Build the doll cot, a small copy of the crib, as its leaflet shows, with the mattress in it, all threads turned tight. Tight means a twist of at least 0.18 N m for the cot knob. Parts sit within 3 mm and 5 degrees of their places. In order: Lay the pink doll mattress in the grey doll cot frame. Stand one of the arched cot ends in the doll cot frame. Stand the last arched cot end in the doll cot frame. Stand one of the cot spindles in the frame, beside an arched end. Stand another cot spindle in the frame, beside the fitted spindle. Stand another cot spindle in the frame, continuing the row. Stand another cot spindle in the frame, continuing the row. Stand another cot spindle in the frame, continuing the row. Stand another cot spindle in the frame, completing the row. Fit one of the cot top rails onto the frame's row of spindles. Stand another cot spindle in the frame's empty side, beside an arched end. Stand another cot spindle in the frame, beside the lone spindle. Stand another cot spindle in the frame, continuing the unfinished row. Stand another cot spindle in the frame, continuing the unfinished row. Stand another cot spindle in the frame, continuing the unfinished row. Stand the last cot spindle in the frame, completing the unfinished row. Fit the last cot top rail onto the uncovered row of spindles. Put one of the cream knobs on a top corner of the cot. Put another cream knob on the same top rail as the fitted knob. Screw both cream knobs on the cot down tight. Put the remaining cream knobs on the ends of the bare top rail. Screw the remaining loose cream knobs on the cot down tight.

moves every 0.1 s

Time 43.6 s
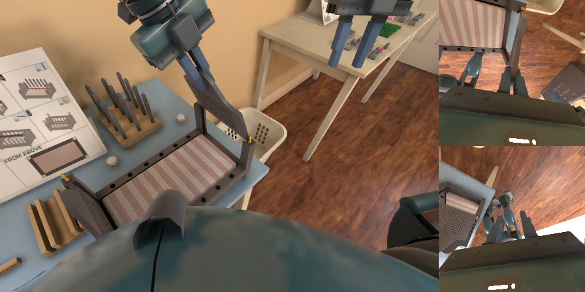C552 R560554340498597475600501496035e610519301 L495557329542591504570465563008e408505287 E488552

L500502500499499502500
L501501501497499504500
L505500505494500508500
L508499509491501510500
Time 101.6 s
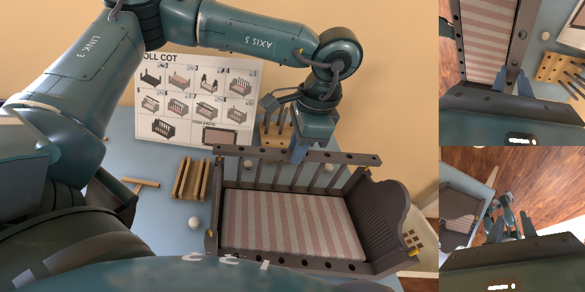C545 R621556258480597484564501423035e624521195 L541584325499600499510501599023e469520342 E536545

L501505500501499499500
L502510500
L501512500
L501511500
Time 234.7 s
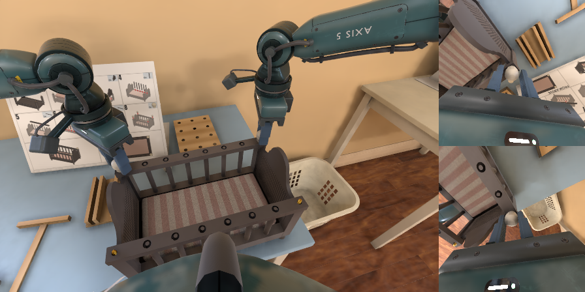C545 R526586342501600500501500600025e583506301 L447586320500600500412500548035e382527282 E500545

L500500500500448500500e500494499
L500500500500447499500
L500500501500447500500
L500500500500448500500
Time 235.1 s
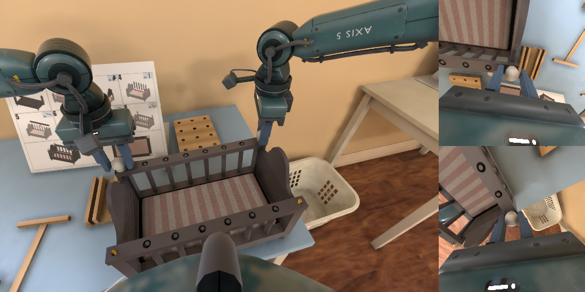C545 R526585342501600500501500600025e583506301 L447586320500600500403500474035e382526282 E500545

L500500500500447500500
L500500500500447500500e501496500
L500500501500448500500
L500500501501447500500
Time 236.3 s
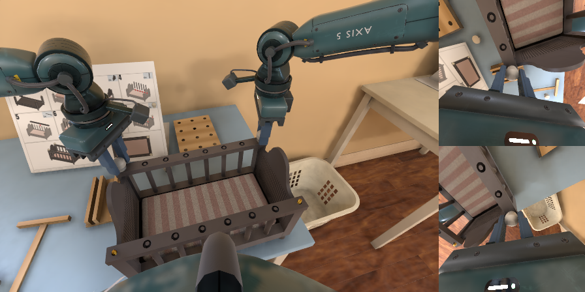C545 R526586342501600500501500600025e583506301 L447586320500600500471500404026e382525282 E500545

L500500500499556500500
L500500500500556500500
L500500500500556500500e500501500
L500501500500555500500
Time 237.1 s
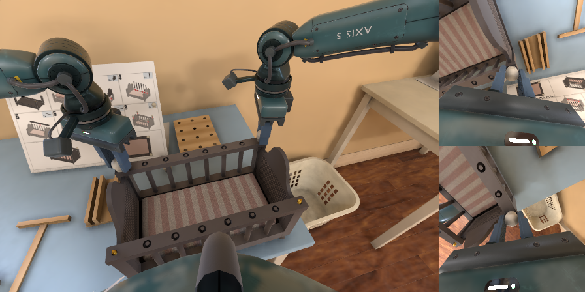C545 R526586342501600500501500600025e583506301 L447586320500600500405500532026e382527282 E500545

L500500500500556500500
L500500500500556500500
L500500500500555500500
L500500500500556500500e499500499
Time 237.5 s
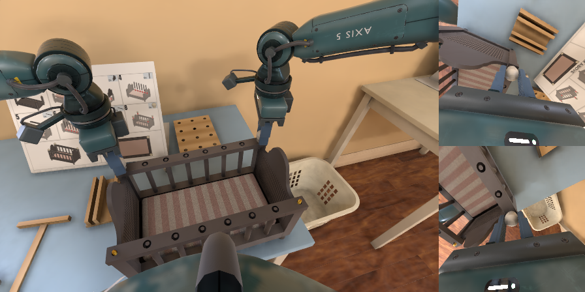C545 R526586342501600499501500600025e583506301 L447586320500600500467500594026e381529282 E500545

L500501500499555500500
L500501500499555501500
L500500500500556501500
L500500500500556500500e500501500
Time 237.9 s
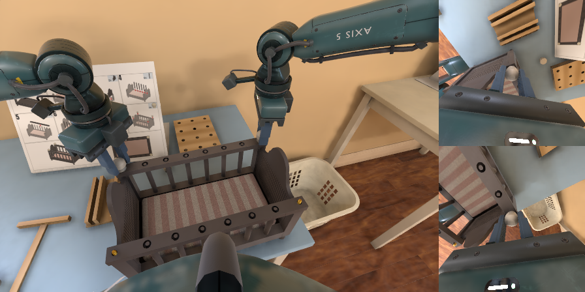C545 R526586342501600499501501600025e583506301 L447586320500600500544500590026e381530282 E500545

L500500499499556500500
L500500499499555500500
L500500500500555500500
L499500500500556500500e501499500
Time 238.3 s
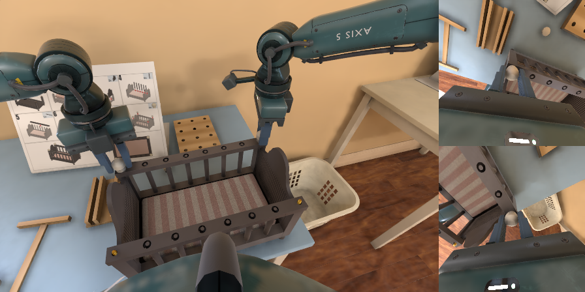C545 R526586342501600500501500600025e583506301 L447586320501600500595500530026e381531282 E500545

L500500500500555501500
L500500500500553501500
L500500500500534500500
hold
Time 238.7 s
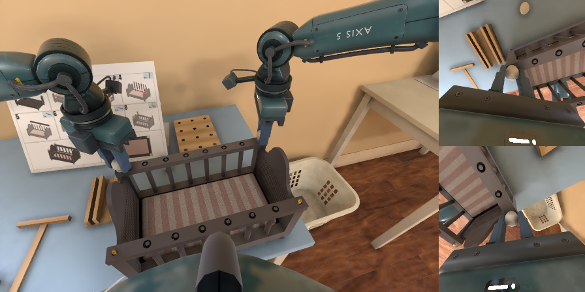C545 R526586342501600499501501600025e583506301 L447586320500600500594500466026e381531282 E500545

L500500500500503500500
L500500500500501500504
R499499501501500500515 L500500501500501500515
hold
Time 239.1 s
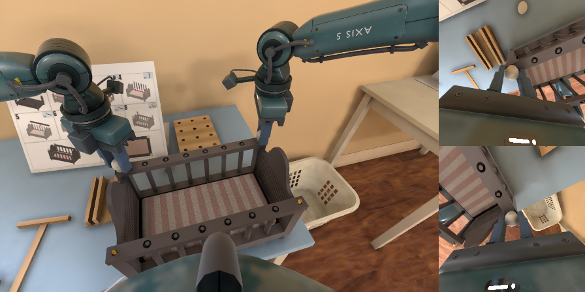C545 R526586342501600500501500600027e583506301 L447586320500600500592500462034e381531282 E500545

R500500501
hold
hold
hold
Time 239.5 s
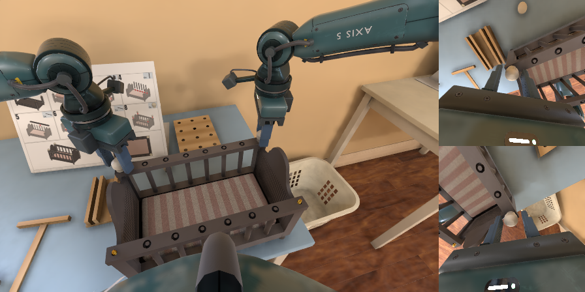C545 R526586342501600500501500600040e583506301 L447586320500600500592500461040e381531282 E500545

R500489500 L500488499
R500478500 L500475499
R500474499 L500470500
R500478500 L500474500
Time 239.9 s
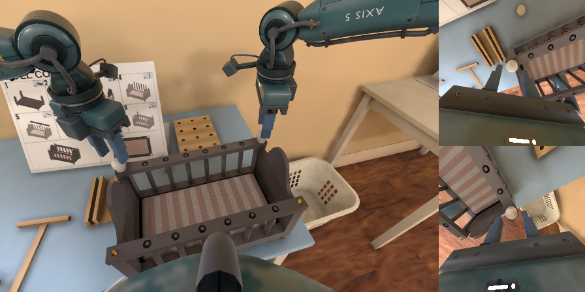C545 R526577342501600500501500600040e583503299 L447576320500600500592500461040e381528282 E500545

R500487500e499492496 L500484500
R499495500 L500494500
hold
hold
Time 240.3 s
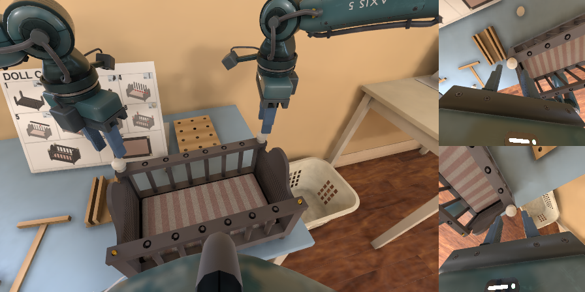C545 R526575342501600500501500600040e583501298 L447574320500600500592500461040e382527282 E500545

B499501501
B493502510
B483505527
B472508545
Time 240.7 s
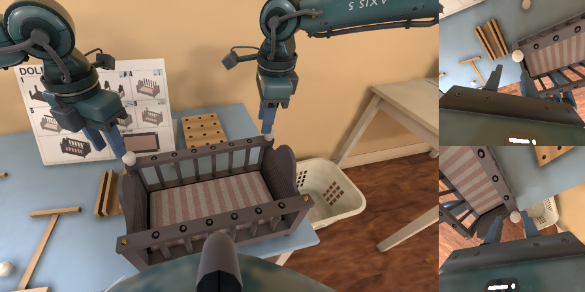C545 R526575342501600500501500600040e584501298 L447574319500600500592500461040e383526285 E500545

R499498498500500500500 B464510557
B460510562
B462509559
B470508548
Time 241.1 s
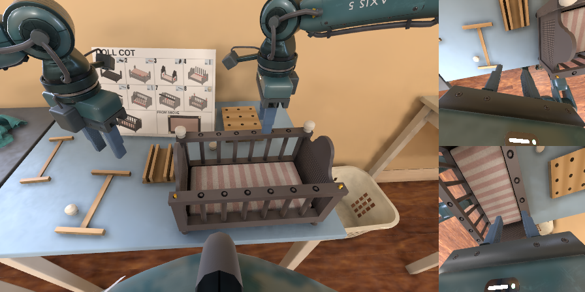C545 R526575342501600500501500600040e583501299 L447574320500600500592500461040e382527282 E500545

R501501501 B481505531
hold
hold
hold
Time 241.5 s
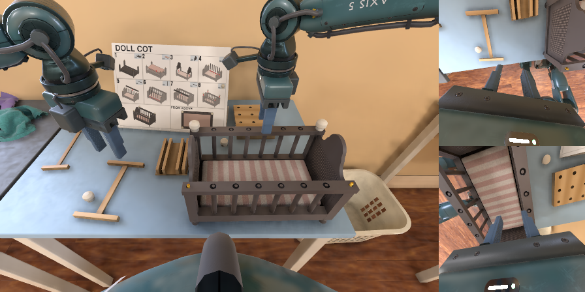C545 R526575342501600500501500600040e583501298 L447574319500600500592500461040e381527282 E500545

hold
hold
hold
hold
R495503508501493500503 L493508501500493500503
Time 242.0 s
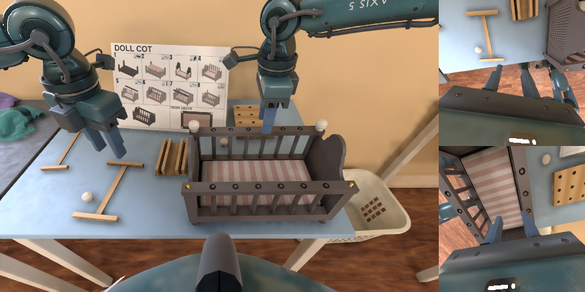C545 R526575342501600500501500600040e583501298 L447574320500600500592500461040e382527282 E500545

R490506517502484500500 L486516502500485500504
R486508523502476500500 L480522503500477500500
R486509524503471500500 L479524503500471500500
R487509523504468499500 L480523502500468500500
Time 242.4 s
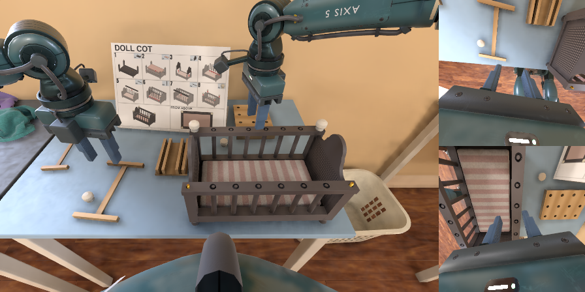C545 R522578349500600502476498597043e578507303 L441581320500600500599500486044e378531278 E500545

R487508522505467499500 L481521502501468500500
R487507521505467498500 L482520502501468500500
R488507520504468498500 L484519502500468500500e494503490
R488507520504468497500 L484519502500468500500
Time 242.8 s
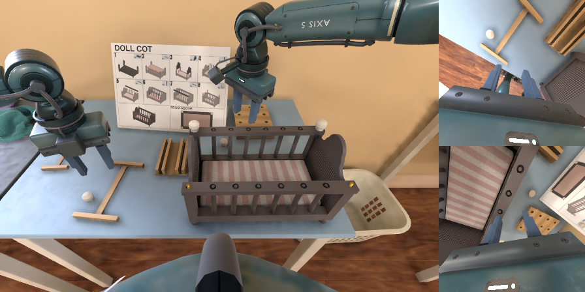C545 R516581360499600509429493571043e572512307 L432591321500600500593500538044e375534273 E500545

R489508521505467497500 L484518503500468500500
R488513520505467497500 L484518501500468500500
R488521521504468497500 L484517502500467500500
R487532522505468496500 L484518502501468500500
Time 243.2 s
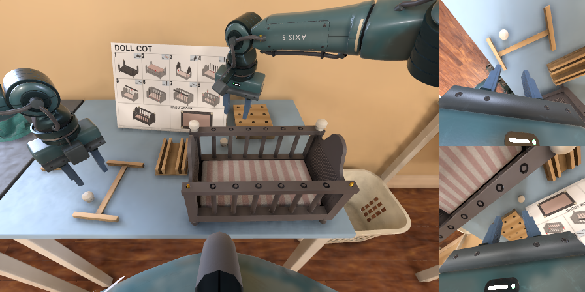C545 R512586367498599514407493535043e566519310 L427597322500600500569500572044e373536269 E500545

R486543524505468495500 L483519502501468500500
R486549523504472495500 L482520502500468500500
R487550521504478496500 L481521502500468500500
R491543514503486498500 L480522503500468500500
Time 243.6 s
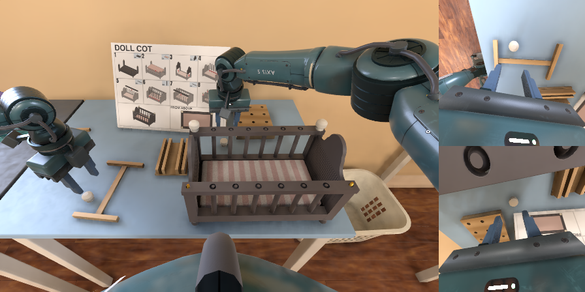C545 R506607378497598519401499490043e555534313 L418607323500600500523500597044e371539266 E500545

R496532507502493499500 L480523502500470500500
R499517503 L482521502500476500500
L485517502501483500500
L491510501501491500500
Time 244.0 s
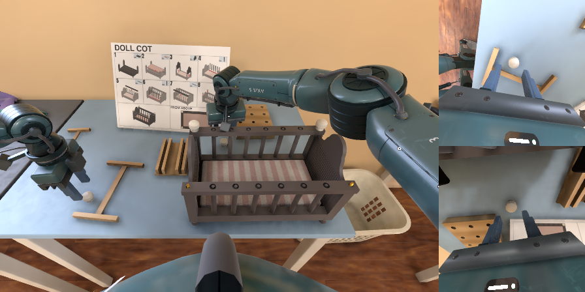C545 R505615380497598520401500483043e551541313 L411615324500600500489500599044e370542263 E500545

hold
hold
L500500500500500500500
hold
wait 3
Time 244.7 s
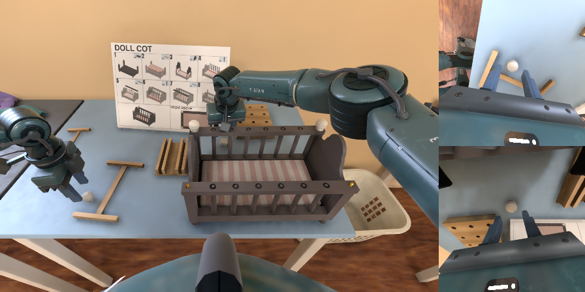C545 R505615380497598521401500484043e551541313 L410616324500600500484500599044e370542263 E500545

L500499501e501497503
L501499501e501496503
hold
hold
hold
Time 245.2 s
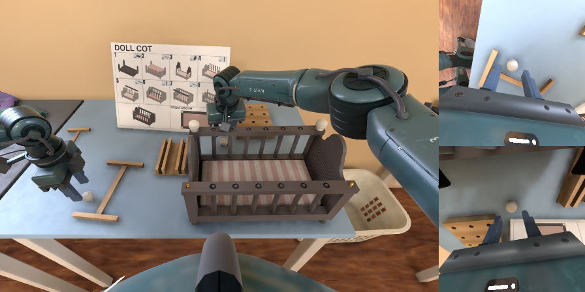C545 R505615380497598521401500484043e551541313 L410616325500600500484500599044e370541264 E500545

R500511500 L500510502
R500522499 L501520503500500501500
R499528499 L500525502
R499524501 L500522501
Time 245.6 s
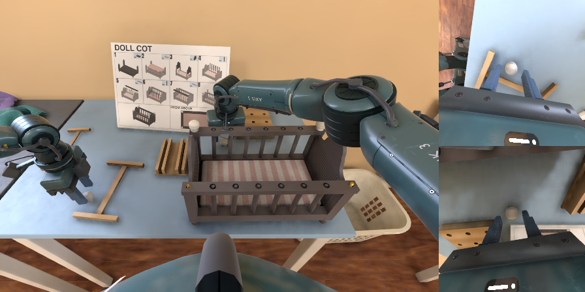C545 R505623380497598520401500484043e550545312 L410623325500600500484500599044e371543266 E500545

R499514500 L500513500
R500505500 L500505500
L500500500
R500500500500500501460 L500500500500500500460
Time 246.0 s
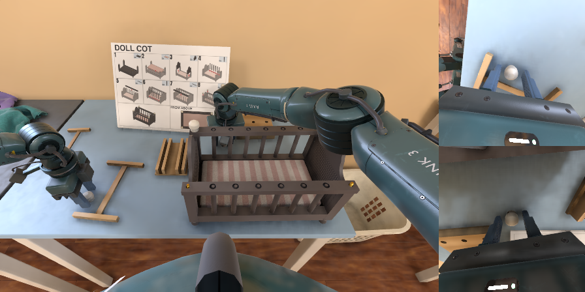C545 R504626380497598521401500484043e548548312 L410626326499600500484500599044e372544267 E500545

R500500500500500501460 L500499500500500500460
R500500500500500500460 L500499500500500500460
L500500500500500500466
hold
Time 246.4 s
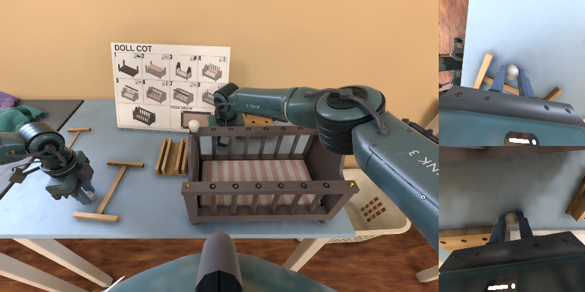C545 R504626380496598521401500484025e549548312 L410626326499600500484500599026e372544267 E500545

hold
hold
hold
R500485500 L501487500500499500500
R501469500 L505474499500497500500
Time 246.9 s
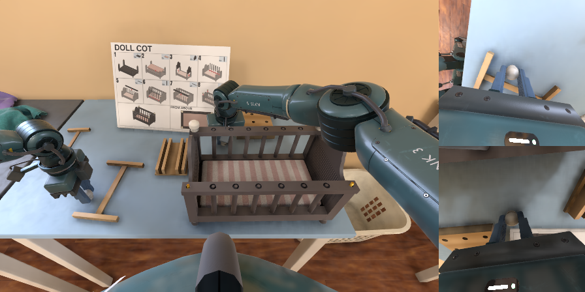C545 R505622380497598521401500484025e549547312 L411623325499600500483500599025e372543266 E500545

R502453499e512467502 L519468496500491500500e498495497
R503449495499498500500e515463501 L533471493500483500500e502492509
R512448488499492500500 L542473491500475500500
R521451478499485500500 L545474490500470500500
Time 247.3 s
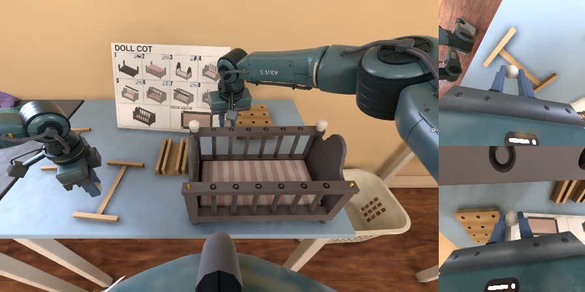C545 R508601376495598520403500476025e558532313 L425611322499600500456499590025e373540269 E500545

R526453472499479500500 L544476490500468499500
R526454470499475500500 L541478491500467499500
R526463469499470500500 L538479492500466500500
R528474468499467500500 L537480493500466500500e515491523
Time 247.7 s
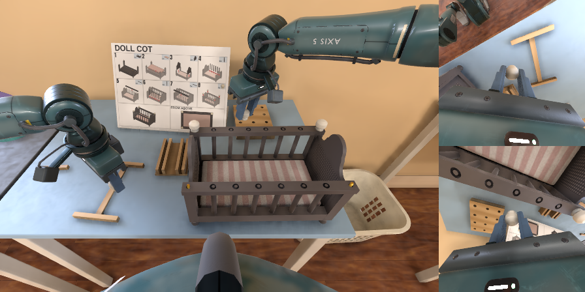C545 R519584363487598517420500441025e579519307 L442601318499600500419499559025e377538278 E500545

R527487468499466500500 L536481493500467500500e518490524
R526493469499465499500 L536481493501466500500e518489523
R525498471499465499500 L536480492501466499500
R525498472499465500500 L537479492500467499500
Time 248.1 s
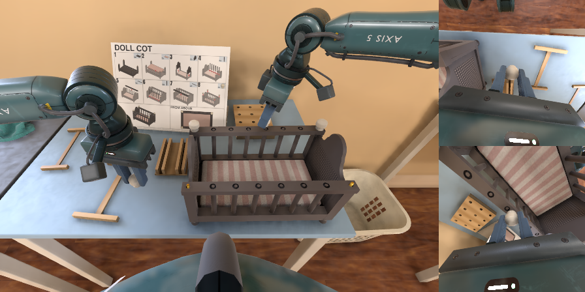C545 R530580351481598509458500409025e596519300 L457592315500600501401500514025e385533287 E500545

R524499472499465500500 L539479491500467500500
R524499472499465500500 L542478492500466500500
R524498471499466500500e523505483 L544476491500467499500
R525498471499466500500e522504482 L545475490500469499500
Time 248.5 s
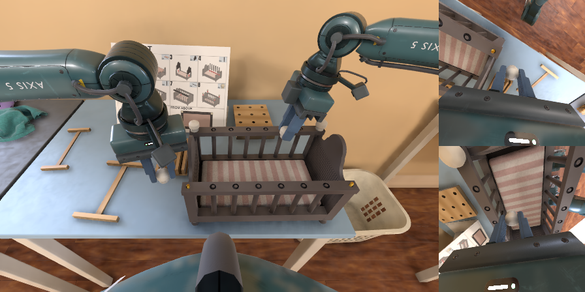C545 R540580338479598499508500400025e607522292 L475583311500600500406500467025e398528298 E500545

R526498471500465500500e521504481 L539478491500477499500
R527498470499465500500e520506481 L529484493500485500500
R528497469499466500500e519506480 L515492497500492500500
R530497467499466500500e520506477 L505497499
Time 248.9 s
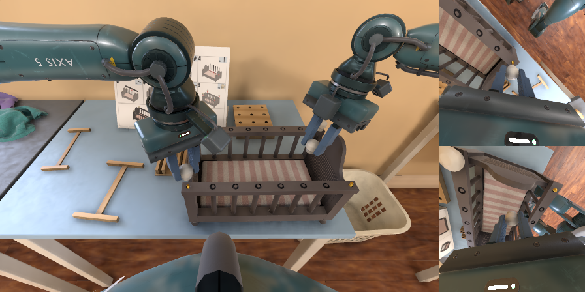C545 R551579325482598489555500416025e616525284 L485577309499600500414499449025e410522304 E500545

R532497465500466500500e521506473
R534496463500467499500e521505470
R531497467500474499500
R524498475499482500500
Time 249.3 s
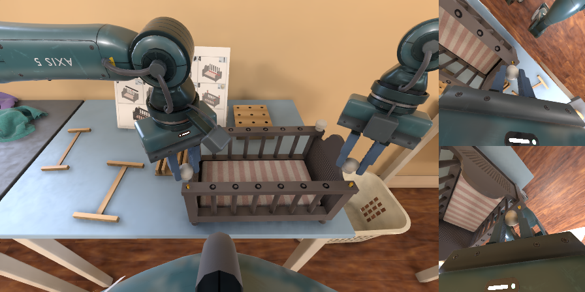C545 R565578311489598483584501446025e625527272 L485577309499600500414500449025e410522304 E500545

R514499486499490500500
hold
hold
hold
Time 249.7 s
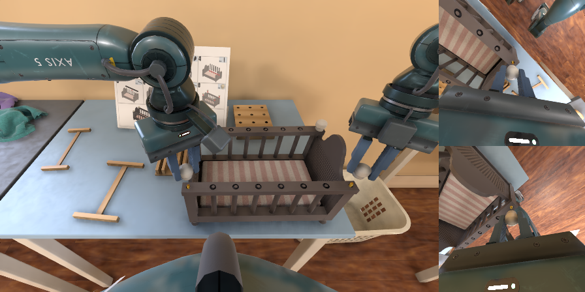C545 R567578309490598482587500451025e627528268 L485577309499600500414499449025e410522304 E500545

hold
R499507499 L500508499500500499500
R499513498501500500500 L500515498
R499515498 L500516498
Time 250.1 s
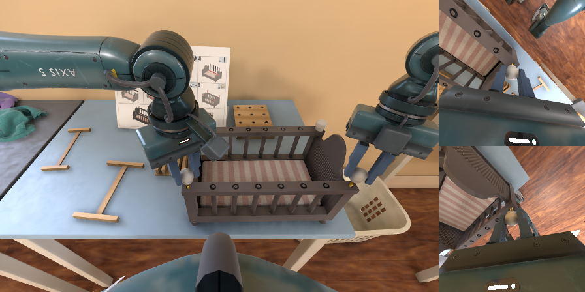C545 R567581308490598483587500451025e627529268 L485581308500600500414500449025e409524304 E500545

R500511499 L500512498
R500508500 L500510499
R500506500 L500508500
R500504500
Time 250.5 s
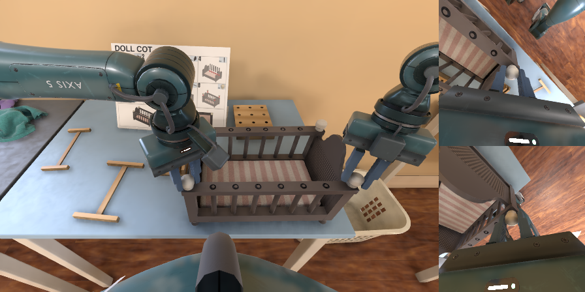C545 R567584308490598483587501451025e627530268 L485585308500600500414500449025e409526304 E500545

hold
hold
R499501500500500500515
hold
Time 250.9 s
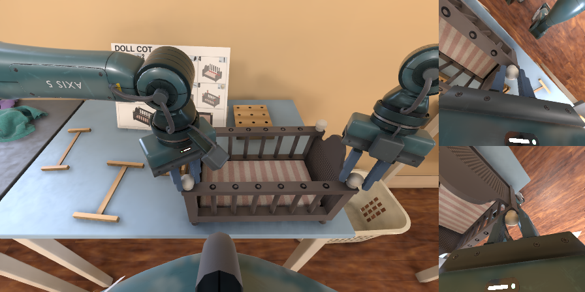C545 R566585308490598483587500451035e627531268 L485585308500600500414500449025e409526304 E500545

hold
hold
hold
R501500500504500497500
R501500501509500495500
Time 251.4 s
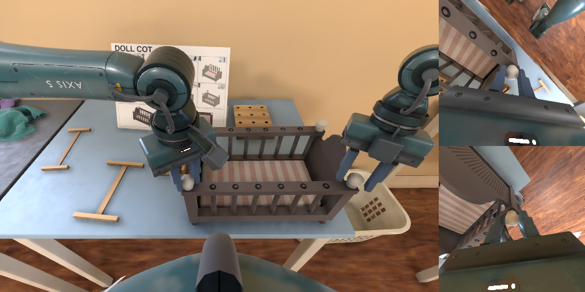C545 R566585308490598483587500451040e627531268 L485585308500600500414500449025e409526304 E500545

R501500501512500493500
R502500501512498494500
R501500501508480496500
R501500501503460499500e500499499
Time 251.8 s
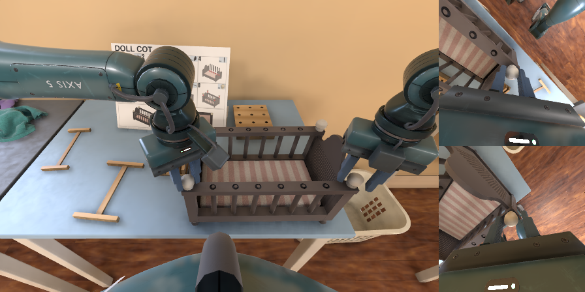C545 R567585309499600499589501454040e628531266 L485585308500600500414500449025e409526304 E500545

R500500501500449500500
R500500500499447500500
R500501500499446500500
R500500500500448500500e500500500
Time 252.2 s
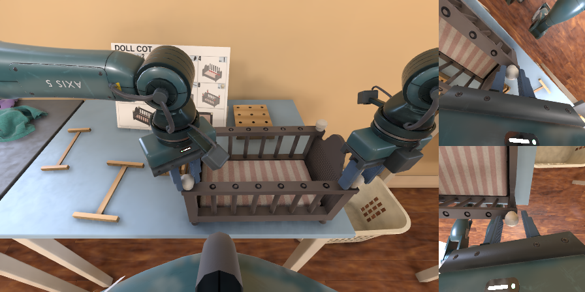C545 R567585309500600500594500535040e628531266 L485584308500600500414500449025e409526304 E500545

R500500500500466500500
R500500500500487500500
R500501500500498500500
R500500500500500500482
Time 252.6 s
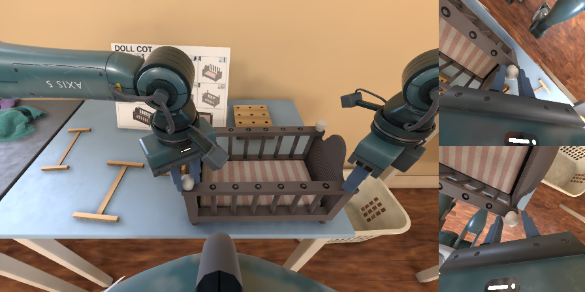C545 R567585309500600500579500562040e628531266 L485585308500600500414500449025e409526304 E500545

hold
R500500501
hold
hold
hold
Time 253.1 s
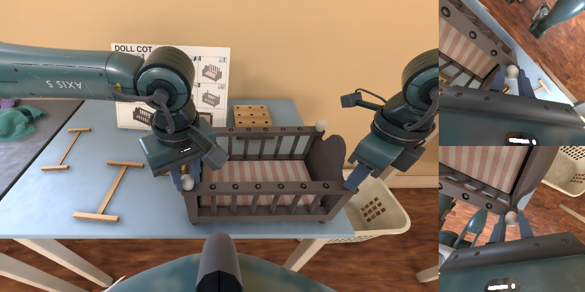C545 R567585309500600500579500562026e628531266 L485585308500600500414500449025e409526304 E500545

R500501500500522500495 L500502500500520500506
R500501500500545500500 L500503500499539500500
R500501500500554500500e500497499 L500503499499548500500e499503500
R500501501500555500500 L500503499500549500500
